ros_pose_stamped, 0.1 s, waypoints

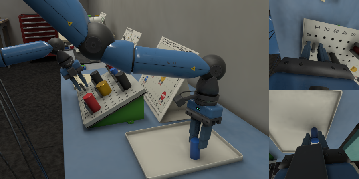R 492 -530 56, -15 1 -99, -9 -100 0, 29. L 426 120 70, 40 -15 -91, 85 -31 42, 27. Base. Camera -27 -945 474, 54 76 -36, 81 -59 -4
right_pose: {position: {x: 0.4924, y: -0.5300, z: 0.0564}, orientation: {x: -0.996, y: 0.046, z: 0.077, w: 0.003}}
right_gripper: {position: 0.0289}
left_pose: {position: {x: 0.4262, y: 0.1202, z: 0.0701}, orientation: {x: 0.800, y: 0.560, z: 0.123, w: 0.179}}
left_gripper: {position: 0.0268}
base: {forward: 0.0000, left: 0.0000, turn_left: 0.000}

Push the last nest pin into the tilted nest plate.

right_pose: {position: {x: 0.4925, y: -0.5301, z: 0.0640}, orientation: {x: -0.996, y: 0.046, z: 0.075, w: 0.004}}
right_gripper: {position: 0.0000}
left_pose: {position: {x: 0.4231, y: 0.1216, z: 0.0788}, orientation: {x: 0.800, y: 0.562, z: 0.121, w: 0.172}}
base: {forward: 0.0002, left: 0.0004, turn_left: 0.001}
